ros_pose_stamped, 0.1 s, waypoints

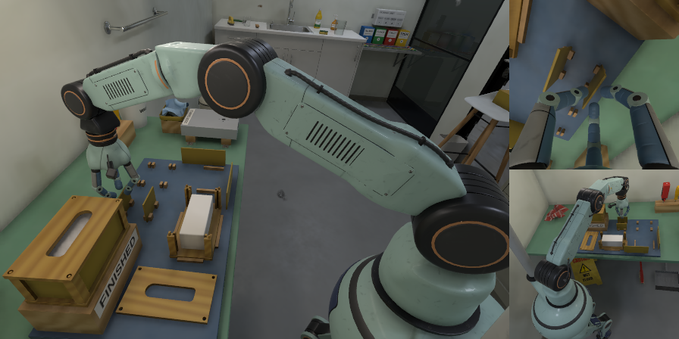R 634 189 93, -1 -1 -100, 80 60 -1, 22, tips 0 -19 147, 17 10 146, -17 10 146. Base. Camera 63 403 572, 46 -66 -59, -78 -61 8
pose: {position: {x: 0.6342, y: 0.1886, z: 0.0934}, orientation: {x: -0.449, y: -0.894, z: 0.004, w: 0.002}}
gripper: {position: 0.0221}
thumb: {thumb_x: 0.0000, thumb_y: -0.0187, thumb_z: 0.1466}
index: {index_x: 0.0165, index_y: 0.0099, index_z: 0.1464}
middle: {middle_x: -0.0167, middle_y: 0.0096, middle_z: 0.1463}
base: {forward: 0.0000, left: 0.0000, turn_left: 0.000}

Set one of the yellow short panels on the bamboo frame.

pose: {position: {x: 0.6342, y: 0.1886, z: 0.0834}, orientation: {x: -0.449, y: -0.894, z: 0.004, w: 0.001}}
gripper: {position: 0.0090}
thumb: {thumb_x: 0.0000, thumb_y: -0.0107, thumb_z: 0.1466}
index: {index_x: 0.0105, index_y: 0.0065, index_z: 0.1465}
middle: {middle_x: -0.0107, middle_y: 0.0065, middle_z: 0.1464}
base: {forward: -0.0003, left: -0.0001, turn_left: 0.000}
